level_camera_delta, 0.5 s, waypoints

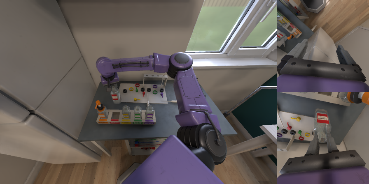R -170 430 457, -6 95 29, -94 4 -33, 27. L -399 119 26, 0 100 0, -79 0 -61, 94. Base. Head -38 46. Camera 652, 0 72 69, 100 0 0

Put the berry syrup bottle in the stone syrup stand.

R488530408496498497495 L500500500 B500500500
